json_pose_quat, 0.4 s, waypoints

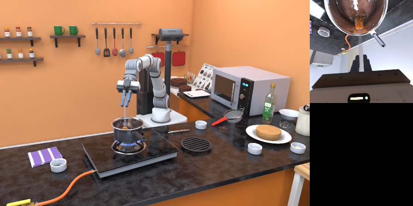R 566 -564 315, 50 -49 -71, 70 72 0, 11. Base. Camera 1650 -1088 740, -79 51 -33, 54 84 2
{"arm": {"position": [0.566, -0.564, 0.315], "rotation": [0.350, 0.348, 0.858, -0.143], "gripper": 0.011}, "base": [0.000, 0.000, 0.000]}

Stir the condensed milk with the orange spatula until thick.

{"arm": {"position": [0.566, -0.563, 0.316], "gripper": 0.000}}
